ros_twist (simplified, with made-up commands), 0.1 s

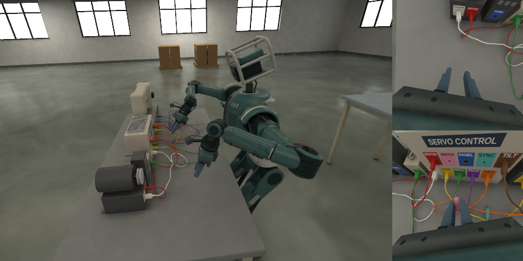R 458 -88 126, 58 21 -78, 35 -94 0, 13. L 357 369 159, 37 -7 -93, -18 -98 0, 29. Base. Camera 417 1030 672, -8 -89 -45, -99 11 -3

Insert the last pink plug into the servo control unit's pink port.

right_twist: {linear: {x: 0.146, y: 0.115, z: 0.020}, angular: {x: -0.04, y: 0.04, z: -0.90}}
right_gripper: {position: 0.000}
left_twist: {linear: {x: 0.000, y: 0.000, z: 0.000}, angular: {x: 0.00, y: 0.00, z: 0.00}}
left_gripper: {position: 0.029}
cmd_vel: {linear: {x: 0.000, y: 0.000}, angular: {z: 0.00}}
